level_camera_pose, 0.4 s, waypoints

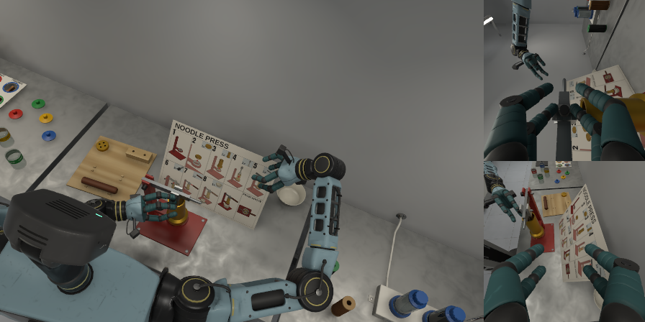R 186 901 573, -63 71 32, 46 0 89, 58, tips 19 -37 131, 19 37 131, -19 38 131, -19 -37 131. L -85 1009 498, 98 0 19, 0 100 0, 31, tips 19 24 131, 19 -24 131, -19 -17 133, -19 17 133. Base. Camera 1281, 11 82 56, 99 -13 0
R546725393437571532546500589058t500500500i500500500m500500500r500500500 L479752375598500519500600500031t500500500i500500500m500500500r500500500 B500500500

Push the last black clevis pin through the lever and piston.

Rt500499500 Lm500494500r500516501
